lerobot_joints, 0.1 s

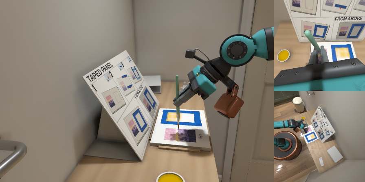R joints -29 -24 127 12 33 151, 483 264 144, 55 44 -71, 73 -67 15, 10. Camera 94 714 409, 75 -56 -36, -61 -79 -6
{"j1.pos": -28.9, "j2.pos": -24.3, "j3.pos": 127.1, "j4.pos": 12.5, "j5.pos": 33.5, "j6.pos": 150.6, "grip.pos": 9}

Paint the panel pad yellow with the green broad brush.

{"j1.pos": -39.0, "j2.pos": -24.7, "j3.pos": 126.7, "j4.pos": 11.0, "j5.pos": 34.3, "j6.pos": 153.4, "grip.pos": 0}
